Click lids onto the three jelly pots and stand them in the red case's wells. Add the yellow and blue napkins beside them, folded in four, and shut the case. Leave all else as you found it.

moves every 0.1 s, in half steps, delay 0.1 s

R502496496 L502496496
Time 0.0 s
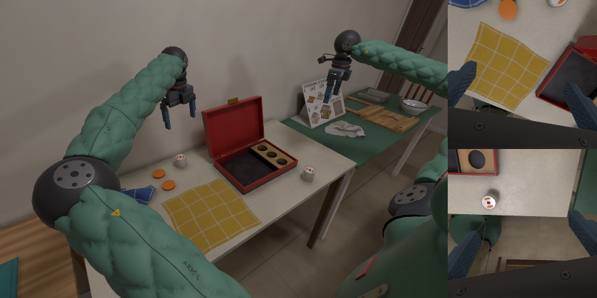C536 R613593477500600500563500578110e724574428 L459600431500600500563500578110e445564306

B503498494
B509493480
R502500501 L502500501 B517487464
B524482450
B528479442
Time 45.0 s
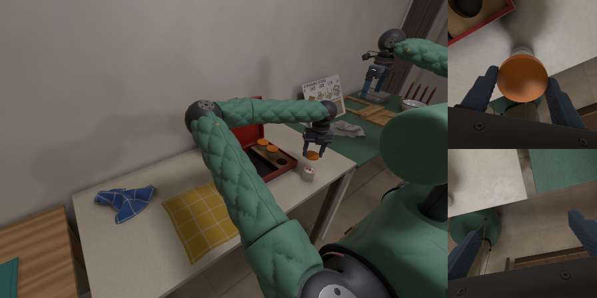C536 R662593491500600500581500558110e756574415 L598650450500600500600500493060e483579398

hold
hold
L502526486
L503556475
L502562477
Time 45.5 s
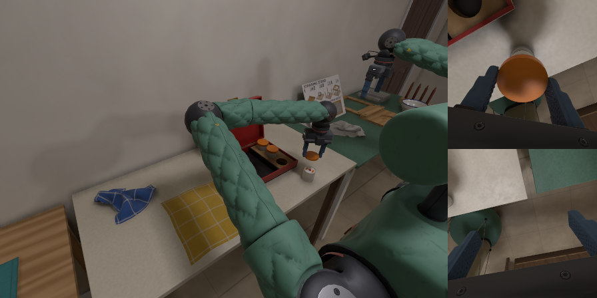C536 R662593491500600500581500558110e756574415 L598652449500600500600500493060e483581398

L502548486
L501536492e511518509
L500524496e507516508
L499516497e507516508
L499516497
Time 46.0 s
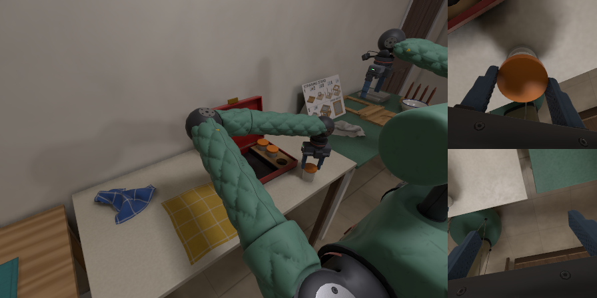C536 R662593491500600500581500558110e756574415 L599666446500600500600500493060e483587400

L499514497502500501500
L499510497
L499514497
L499518497
L499522497
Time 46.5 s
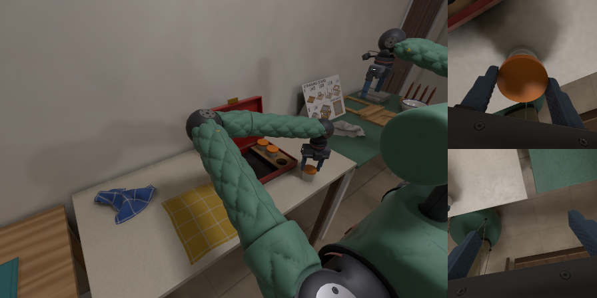C536 R662593490500600500581500558110e756574415 L599668446500600500600500494060e483587400

L499522497
hold
hold
L499504497
L499490497
L496466498500500500500
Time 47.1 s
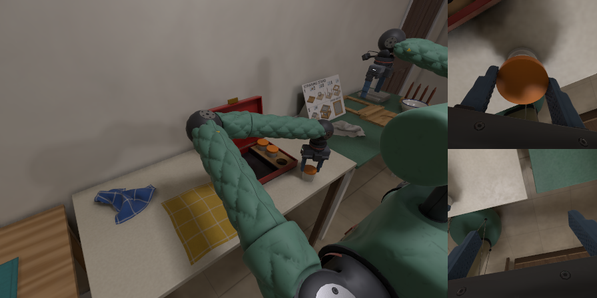C536 R662593491500600500581500558110e756574415 L599669446500600500600500494059e483588400

L491438500500496500500
L480418504500482500500e493458486
L467410509500470500500
L447422520500466500500
L431440531500464500500
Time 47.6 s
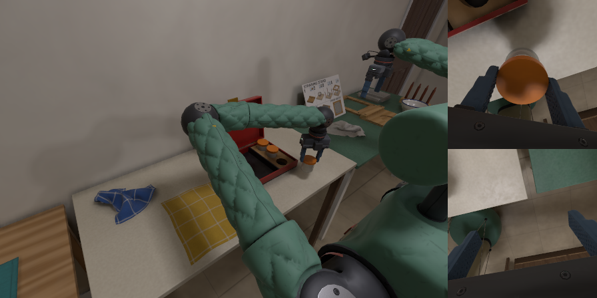C536 R662593491500600500581500558110e756574415 L594653447500600500600500506059e480579396

L418464536500464500500
L411486537500464500500e461494474
L415498534500464500500
L423500531502464501500
L439504523502466501500
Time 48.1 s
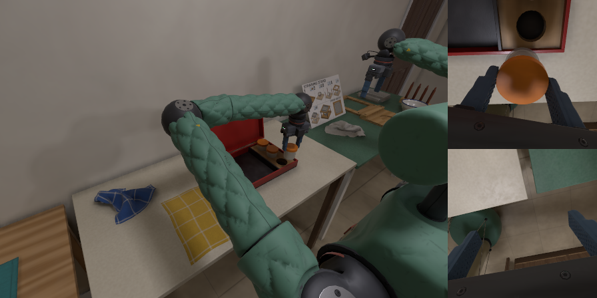C536 R662593491500600500581500558110e756574415 L573645457500600500592500539059e468575387

L452506518500466500500
L474502508500478500500
hold
hold
hold
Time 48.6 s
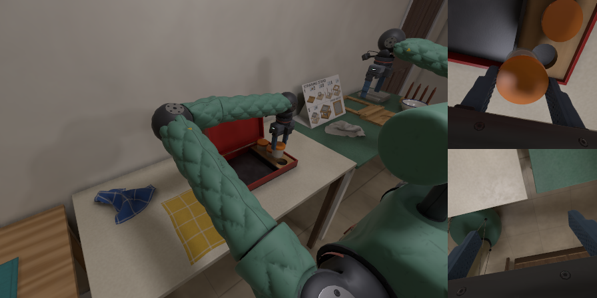C536 R662593491500600500581500558110e756574414 L563647462500600500581500559059e463576384

hold
L524504515
L547514532e556518547
L547532532e556524547
L532544521e539530535
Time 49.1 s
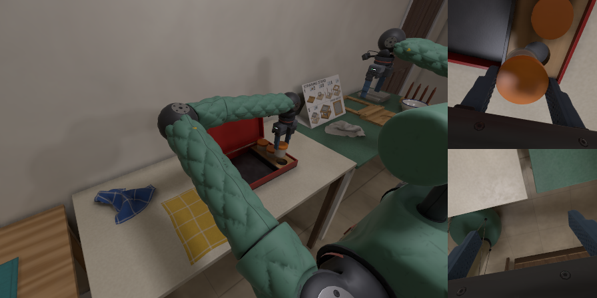C536 R662593491500600500581500558110e756574414 L568648465500600500581500559059e468577388

L512546508e521530522
L500536500e511528516
L497528497
L500524496
L502520496
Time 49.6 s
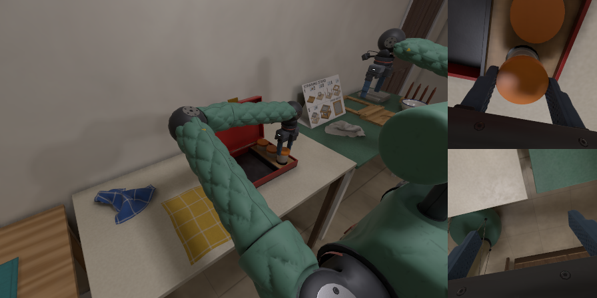C536 R662593491500600500581500558110e756574414 L572660468500600500581500559059e472582393

L501520498
L499522497
L499520497
L499510497
hold
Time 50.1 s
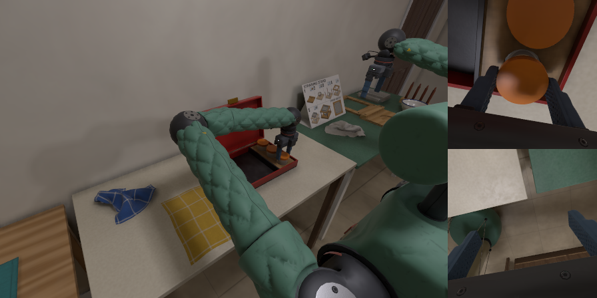C536 R662593491500600500581500558110e756574414 L572667468500600500581500559059e472586394

hold
hold
L499500497500500500519
hold
hold
hold
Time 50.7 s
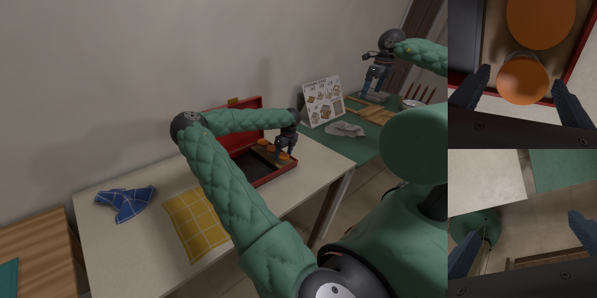C536 R662593491500600500581500558110e756574414 L572667468500600500581500559078e472587394

R499502493 L499492497
R486526476 L498466495
R474554460 L493438492e502472495
R466572450500504500500 L481420483500504500500e493464486
R462580443500508500500 L469418471498508499500e478466475
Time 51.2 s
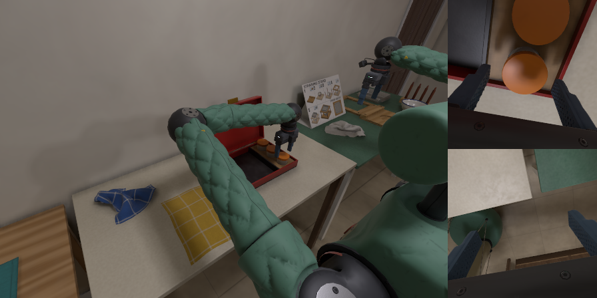C536 R658602486500600500581500558110e757575413 L571659468500600500581500559078e472583392

R460584443497516501500 L453432459497516501500
R460584443497524501500 L439448451497524501500
R459584444496526500500 L433466444496528500500
R459582444495528502500 L429480439495528502500e444502453
R454578442497528503500 L427488439495528502500e445504451
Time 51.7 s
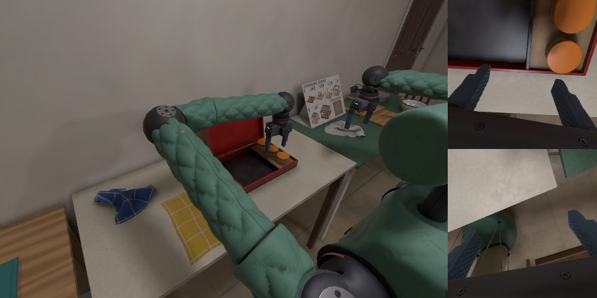C536 R648626471500600497591501542110e758575411 L556645455500600498591501542078e459576380

R447572441497528503500 L427490439495528502500e444508449
R434562442496526500500 L427490439496526500500e446510445
R425548447496526500500 L430492442496526500500e451512447
R437526461497520501500 L447494457496520500500e466510463
R453510472497514501500 L464494468497514501500
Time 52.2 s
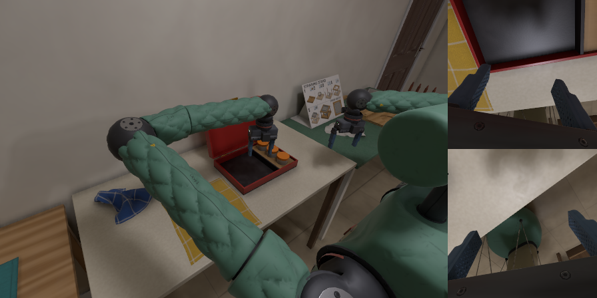C536 R631643456498600494598503517110e754585424 L536643440498600495598503517078e442576363

R463502479497510501500 L473494473497510501500
R465502480499510502500 L473494473497510501500
R463502479499510502490 L470496474497510501495
R457498479497512501500e425666574 L468496473497512501500
R450496480498514499500e416642574 L465494471498514499500
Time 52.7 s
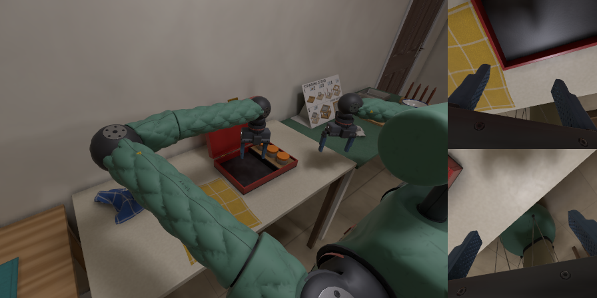C536 R620644451496600493600504506110e745615440 L528642433496600493600504507073e436577355

R446494478498512499500e411604567 L462494468498514499500
R443492475498512499500 L461494465497514501495
R432490470497518501484 L453492457497516501500
R418490468497522501484 L443492450497522501496e471508448
R408488465497524501500 L434490446497524501500e466506434
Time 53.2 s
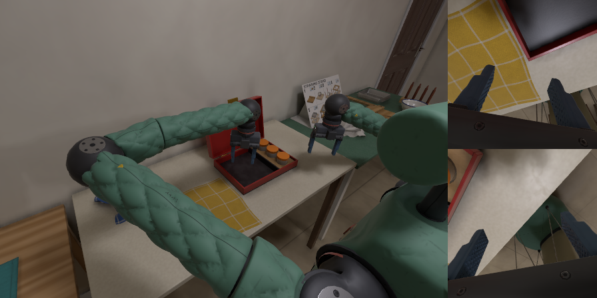C536 R604643445495599491599505491084e720643459 L517641424495600491600504492064e428579344

R399488461496526500492e359538564 L428490441497526501496e465512427
R398488459496526500500e367518557 L427490439496528500500e465516427
R402488460497526501500e387494548 L430490440495526502500e468516429
R402488460497526503492e403460544 L432490441497526503496e471516428
R399488461497528503500e415434543 L430490440497528503500e473516422
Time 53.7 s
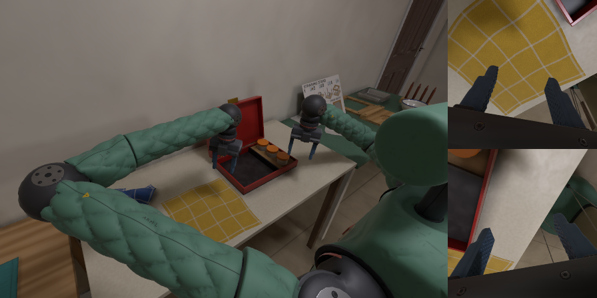C536 R576641435492599489594504467068e685650475 L497639409492599490594504467056e419581322

R397488460497528503492e417422539 L427490439496528500496e476518417
R395488460495528502500e415416534 L425490438496526500500e478520413
R395486460495528502492e407432526 L425490438496526500495e482520413
R396486462497528503500e393466518 L427490439495528502500e486518415
R398488463497528503492e386494510 L430490442495528502496
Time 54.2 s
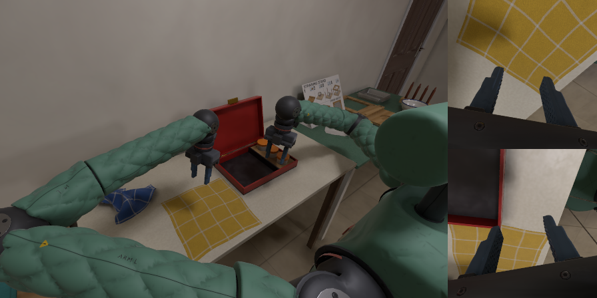C536 R548638425489599489583503444052e659630486 L477637392489599489582503443047e412585297

R398488463495528502500e382498504 L428490441495528502500
R398490463495528502500 L430490442497526501500
R403488463497528503500 L435490445497526501500
R412488467497528503500 L443490450495528502500
R432490476497526503500 L455494462495528502500
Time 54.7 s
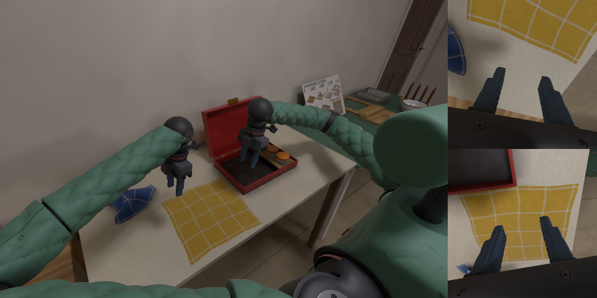C536 R520636415486598488565500424044e628626486 L458635377485598489565501424043e410590272

R456494485497520503497 L471494476497522503500e502504470
R484496493498510504497 Le500500491
R500496500499502502497 L501494498
R504498502 L503496499500500500500
hold
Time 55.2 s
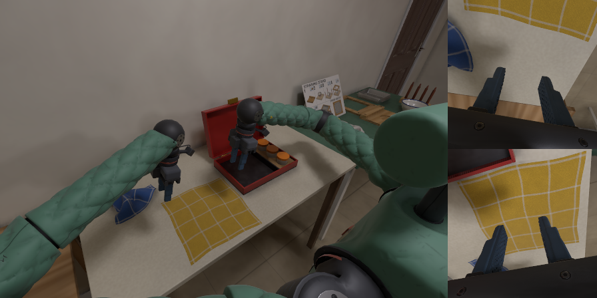C536 R512635412483598488555499417041e617625485 L452635372483598489555500416043e411592264

L503498499
hold
hold
hold
hold
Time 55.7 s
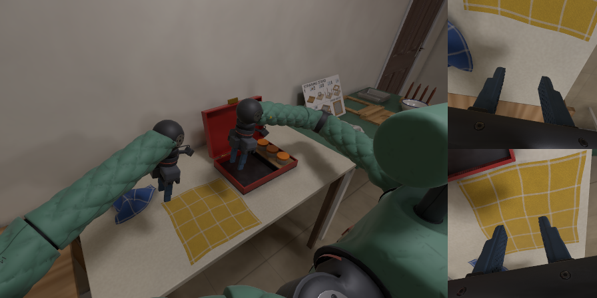C536 R511635412483598488555499417041e617625485 L452635372483598489555500416043e411592264

hold
R505494498 L504496502
R507494499
L504496502
hold
hold
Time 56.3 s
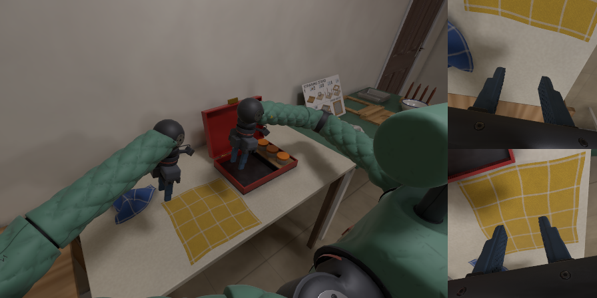C536 R512635412483598488555499417041e617625485 L452635373483598489555500416043e411592264

R504532500503500497503 L510530502502500496500
R508568501505500494500 L517566506505500494500
R510590502506500492500 L518590508507498490500e496536500
R510596502509500491500 L519594511507498490503
R511598500509500491500 L520596509506500492500
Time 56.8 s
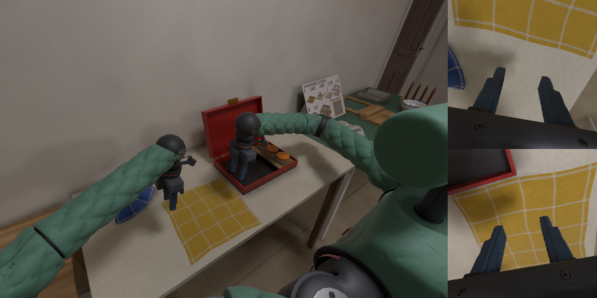C536 R513650412488599492555500417044e618631485 L455650374489599492556500417043e410597264

R509596500506500492500 L519594506508500493500
R508590501506500492500 L515590505509498491500e499538502
R506578501506498492503 L511578505507498490500e498530499
R506560501506498492500 L507560503506500492500
R506548501505500494500 L504548500506500492500
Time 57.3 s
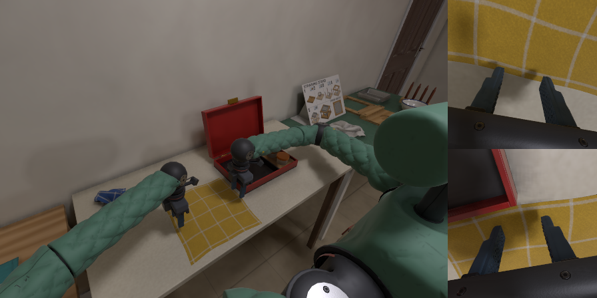C536 R515675413497600498556500417047e619641483 L458675376497600498556500417046e410607263

R504532500503500497500 L503532499
R503518499 L504518500
R503508499 L504506502
R502502501500500500491 L502500501500500500492
R502500501500502500500 L503500499500502500500
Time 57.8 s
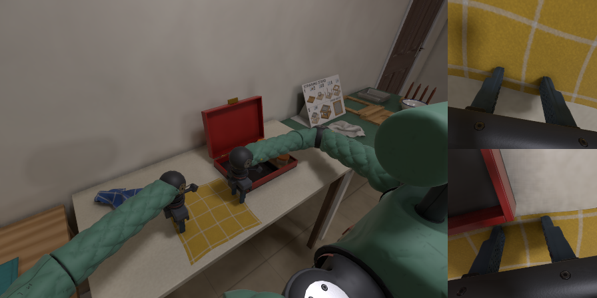C536 R515681413499600500556500417047e618644482 L459681376500600500556500417046e410610262

R503500499500504500490 L503500499500502500490
R503502499500504500492 L502500501500502500490
R500500500500502500490 L502500501500502500490
R502500501502502501491 L503500499500504500490
R503502499502502501490 L503500499500504500490
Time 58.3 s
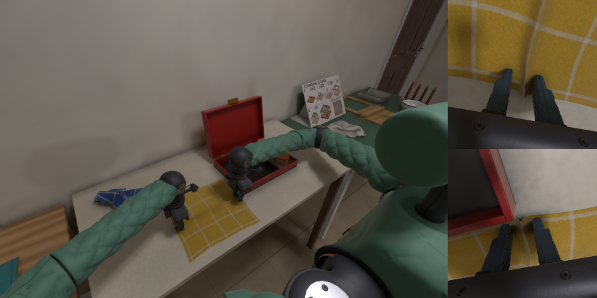C536 R515681413500600500554500416021e618644482 L459681377500600500555500416021e410610262

R503502499500504500492
R503500499500504500491 L503500499500502500492
R502500501500502500493 L503500499500504500492
R502500501500502500500 L503500499500504500495
R503498499500502500495 L503498499
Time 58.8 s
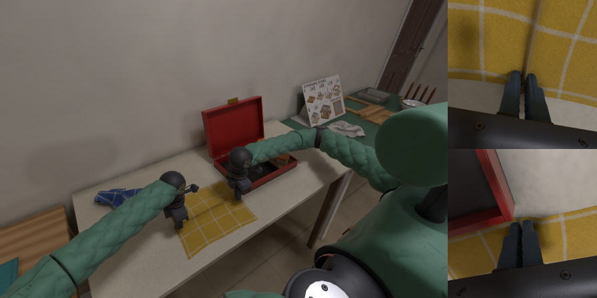C536 R515681413500600500552500415003e618644482 L459681376500600500552500415002e410611261

R503496499 L502496501
hold
hold
L503494499
hold
hold
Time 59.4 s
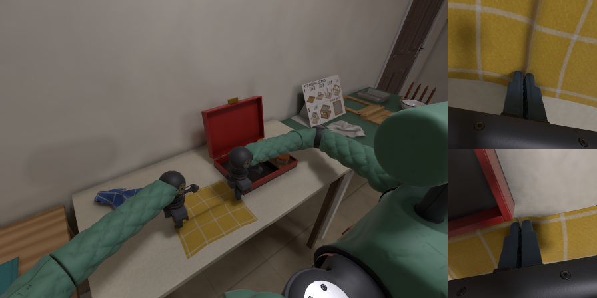C536 R515681413500600500551500414002e618644482 L459681377500600500552500414002e410611261

hold
R502474495 L502474495
R504448491e489452510 L504448491
R506424487500498500500e485420513 L508426486499498502500e504474495
R506412483e483428510 L509414484
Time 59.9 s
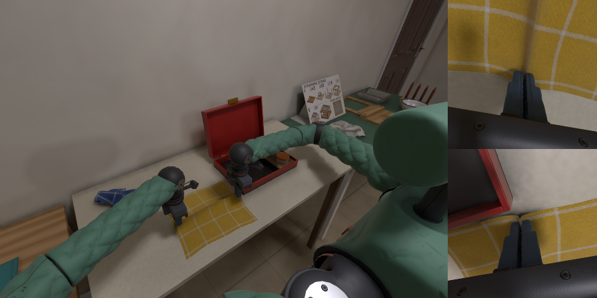C536 R515674412500600501552501414002e617639483 L459674375500600500552500415002e410609260

R506406483499498502500 L507406485498498499500
R504410486 L505410489
R492422503500498500500e488424503 L494422504500498500500
R478438521e490420502 L481436522
R463474543e492464499 L465476544
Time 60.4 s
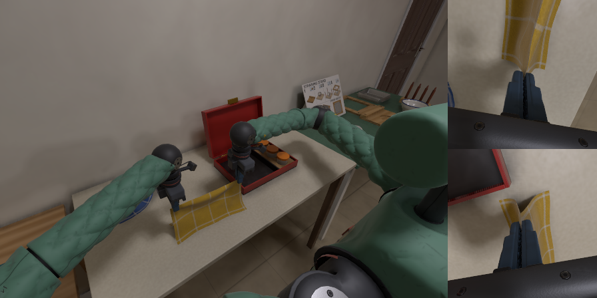C536 R514651410499600501553501415002e613620485 L458651374500600500554500416002e411601257

R453512560 L454512563
R452536568 L452536568
R455544567 L455544567
R460550559502498501500 L460550559e495514555
R464556556 L465556554
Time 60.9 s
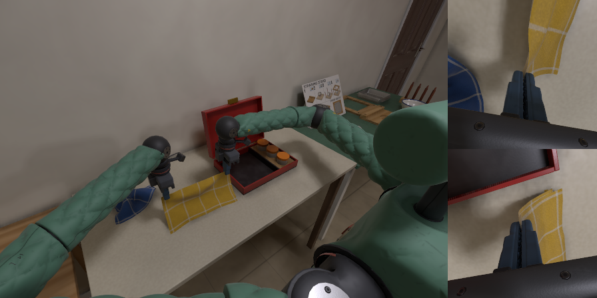C536 R501658426500600500553500415002e612618484 L446658391500600499554499416002e409602269

R467558553 L467558553
R468560556 L467560555
R468560556 L467560555
R470554552 L470554552e500522559
R474540543 L474542543e500514548
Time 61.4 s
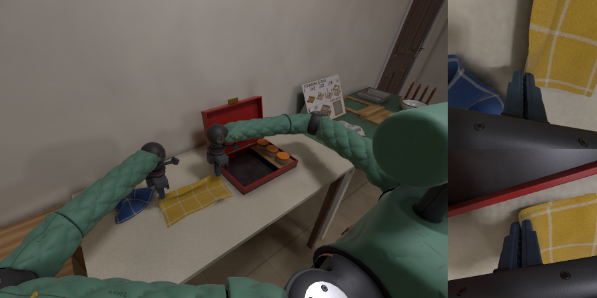C536 R491674442500600500554500416002e610626483 L436674406500600500554499416002e408607282

R480528535501500503524 L480526535502498501524
R489512519 L489512519
hold
hold
R503494499
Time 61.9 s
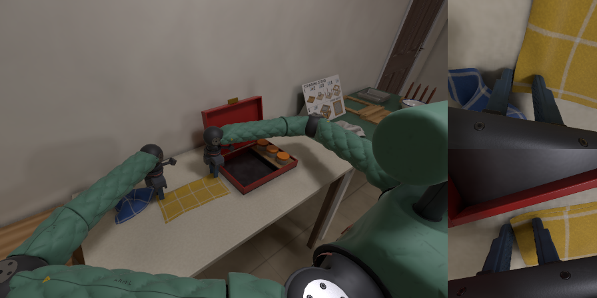C536 R487680448499600500554501416026e609629483 L432680412500600500554500416026e408609288

R503480499 L503486499
R501464498 L502472501
R500448496 L503460499
R500438491500496500500 L503454497499500502500
R497436483496478500500 L502448495498500504500
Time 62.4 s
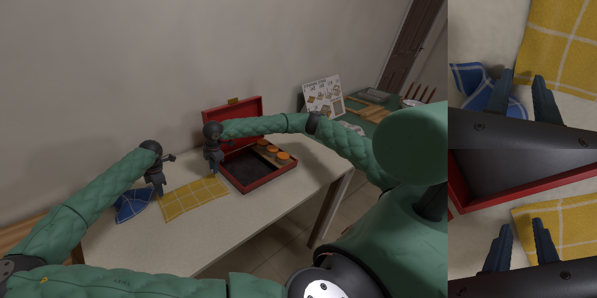C536 R487672447499600500554501416026e609626483 L432674412500600500554500416026e408607288

R492434474493460501500 L503442493496500505500e502476514
R489438466493452501500 L505442489495500506500
R488440459493448501509 L506440487495500506503
R484444453493448501500 L506440483495500506500
R483450451493450501516 L506444481495500506503
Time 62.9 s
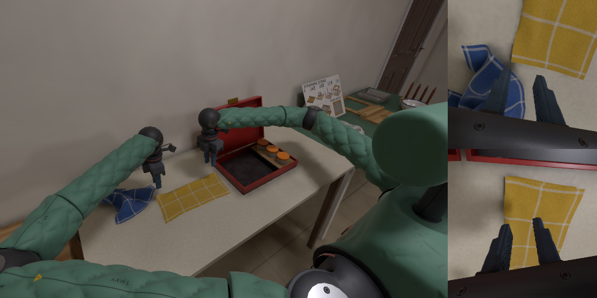C536 R484655439499600494583497444035e603619482 L432659409495600497554500416029e409601287

R484454449493450501500 L507446479497500507500
R482452448492448503509 L508446477496500509503e503478503
R482452446492448503500 L509446475494500508500e503474499
R482452446493448501509e451482482 L509444475495500506504
R484454449493450501500e454456480 L509448475495500506500e502492505
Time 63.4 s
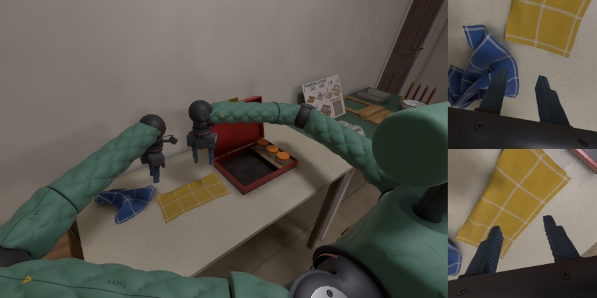C536 R478643425502599488599497489061e592615478 L434645403488599493554500416040e410594285

R484452449491448500509e456452480 L509450475495500506503e503484503
R486458454490450502500e459462479 L507456479495500506500e503480503
R488464459492450503500e463458479 L506460481495500506500e503486508
R491468465492448503500e465470480 L507468485495500506500e502490510
R493472473493452501500 L506472487497500507500
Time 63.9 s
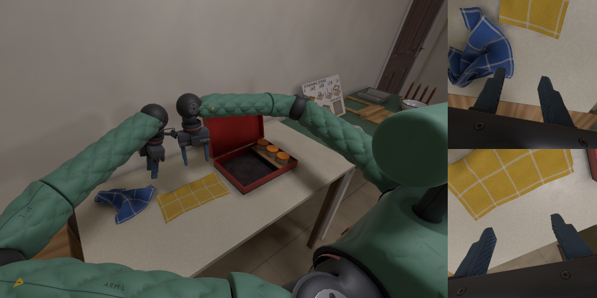C536 R474632412508598483593499538070e583602474 L435634397482598488554500416043e410589283

R498484486496472500500 L505482494498500505500
R502494495 L503492497
hold
R503498499500500500500
hold
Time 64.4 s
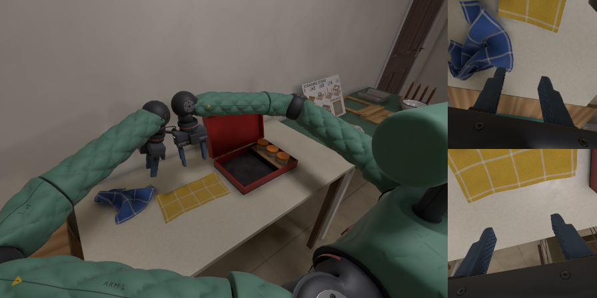C536 R473630410511598482585500553070e579600472 L435631396479597487554500416043e411587283

R503502499
R498534505505498504500
R492570512508498506500
R491592516510498507500
R488602517510498507500
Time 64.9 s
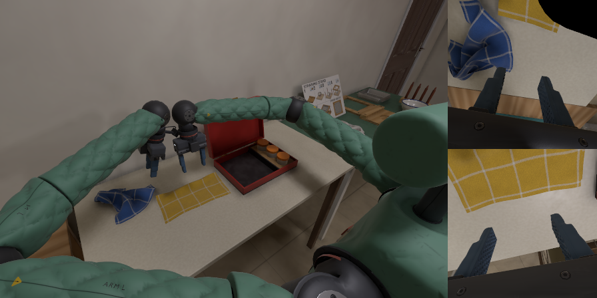C536 R471641411509599486584500555070e579603472 L435631396479597487554500416043e411587283

R488608517510496507500
R489606515509496509500
R492600512509498509500
R496592509510498507500
R498574504510496507500
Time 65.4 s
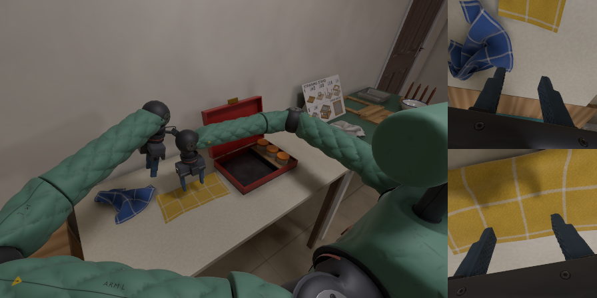C536 R468670415503600495582500557070e580617473 L435631396479597487554500416043e411587283

R499554502508498506500e494524495
R500536500505500504500e494518495
R503522499e494516495
hold
R502504501500500500490
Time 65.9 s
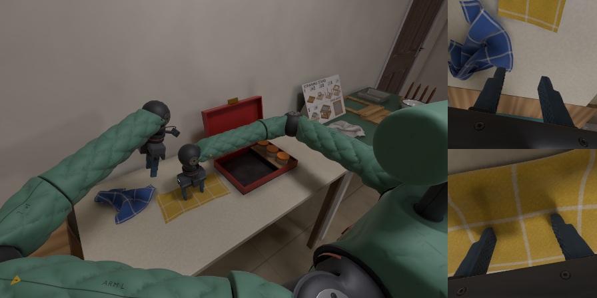C536 R467681416500600500582500558070e580622472 L435631396479597487554500416043e411586283

hold
R502504501500502500490
R504504500500504500490
R503504499500504500490
R503504499500502500490
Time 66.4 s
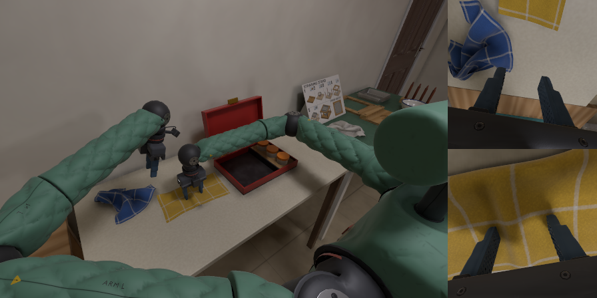C536 R467681416500600500582500557059e580622472 L435631396479597487554500416043e411586283

R503504499500502500490
R504504502500504500490
R504504502500504500490
R503504499500502500490
R503504499500502500490
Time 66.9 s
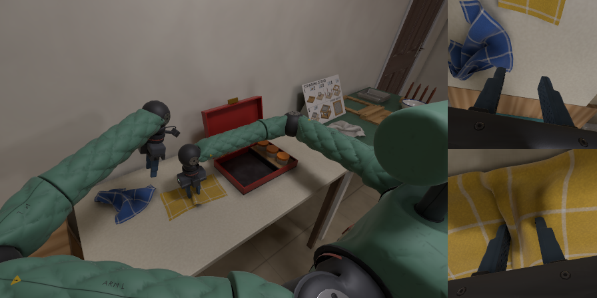C536 R467681416500600500584500555031e580622472 L435631396479597487554500416043e411586283

R503504499500504500490
R503504499500504500490
R503504499500504500490
R504504500500502500493
R504500500500502500493
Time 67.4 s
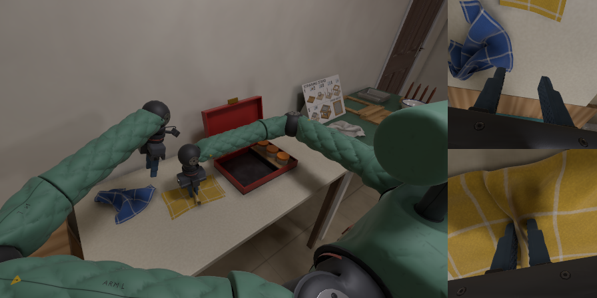C536 R467681416500600500585500552006e580622472 L435631396479597487554500416043e411586283

R503496499
R503496499500500500495
hold
hold
R503468499
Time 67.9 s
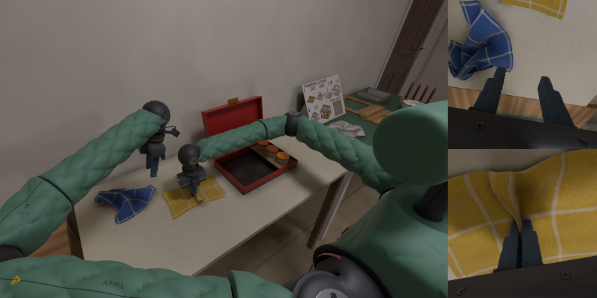C536 R467681416500600500585500552002e580622472 L435631396479597487554500416043e411586283

R503440499
R502420501
R503414499
R504408500
R510408502
